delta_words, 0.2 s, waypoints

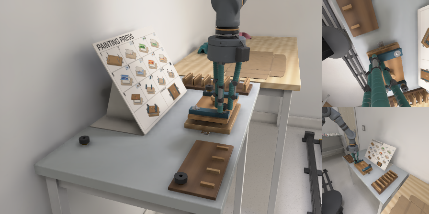R 174 334 833, -1 100 0, -100 -1 -5, 28. Base. Camera 416, -1 37 93, 100 2 0

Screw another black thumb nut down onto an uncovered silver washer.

R right 1 cw 52 close 28 B500500500
